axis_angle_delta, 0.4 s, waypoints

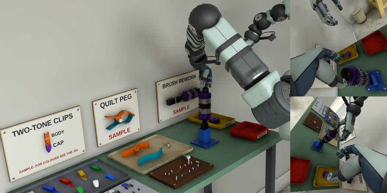R 465 -202 276, 0 0 -100, 51 86 0, 58, tips 12 4 105, 20 74 106, 5 74 106, -9 34 56. L 507 -33 230, 0 0 -100, -43 90 0, 49, tips 3 -5 103, 20 -67 105, 5 -67 105, -8 -34 55. Base. Camera -405 1072 641, 72 -63 -29, -67 -74 -8

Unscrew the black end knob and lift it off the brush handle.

right position: 0.0 0.1 0.0; rotation: 0.98 0.16 -0.13 0.1; gripper: 5.8; thumb: 0.0 -0.1 0.0; middle: 0.0 0.0 0.0; ring: 0.0 0.0 0.0
left position: 1.7 -1.4 0.0; rotation: -0.03 0.02 -1.00 10.6; gripper: 4.3; thumb: 1.7 -0.7 0.1; index: 0.0 0.0 0.0; middle: 0.0 0.0 0.0; ring: 0.0 0.0 0.0
base: 0.0 0.0 0.0
